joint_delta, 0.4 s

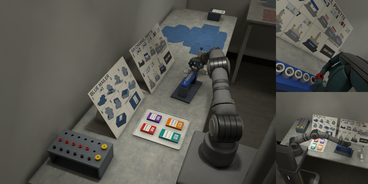R joints 66 60 -19 57 68 44 -82, 303 -583 123, 9 -10 -99, 84 -53 13, 3, tips 15 27 90, 15 49 91, 6 37 53. Torso joints 573. Base. Camera 104 736 991, 30 -72 -63, -92 -40 2

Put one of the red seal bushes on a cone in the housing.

R538481563569595462362497t501506498i501494497m500500501 B500500500
